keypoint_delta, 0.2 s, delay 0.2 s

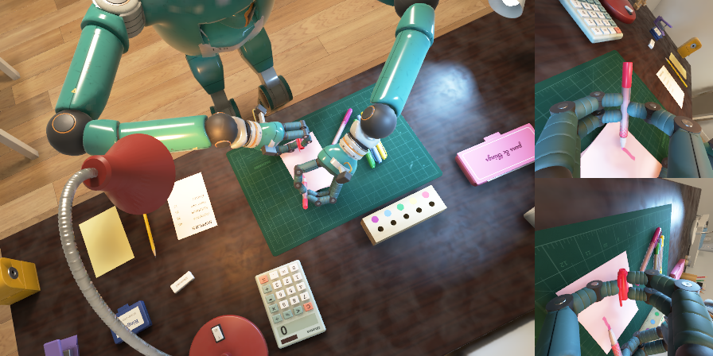R -7 842 412, 73 66 16, 65 -75 15, 5, tips 0 -12 128, 12 10 130, -12 10 130. L -9 825 265, -68 54 -49, -73 -53 43, 4, tips 0 12 129, 12 -9 130, -12 -9 129. Base. Camera 1619, -11 93 35, 99 11 0

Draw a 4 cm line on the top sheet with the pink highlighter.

R500502500504496501497504499t500516489i500486492m500486492 L507501484503502497496497501t500485491i500514491m500513493 B500500500
